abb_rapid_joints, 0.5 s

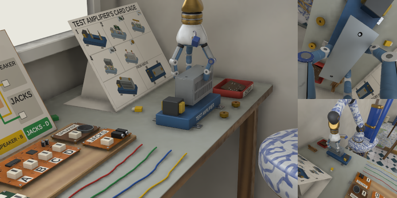R joints 40 28 65 103 -27 67 15, 479 76 111, 0 0 -100, 94 33 0, 73, tips 0 -43 148, 38 24 147, -38 23 147. Torso joints 407. Camera -462 1105 503, 70 -64 -32, -68 -73 -2
MoveAbsJ [40.0,27.9,65.4,102.8,-27.3,67.2,14.5], vmax, fine, tool0;
g_MoveTo 73.0;
Set_thumb [0.0,-43.4,147.9];
Set_index [38.3,23.8,146.5];
Set_middle [-38.4,23.5,146.8];
Set_torso [406.6];

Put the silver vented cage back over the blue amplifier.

MoveAbsJ [39.1,28.8,64.3,103.9,-28.3,65.5,15.2], vmax, fine, tool0;
g_MoveTo 58.0;
Set_thumb [0.0,-31.6,145.9];
Set_index [34.5,15.3,145.5];
Set_middle [-35.1,15.2,145.8];
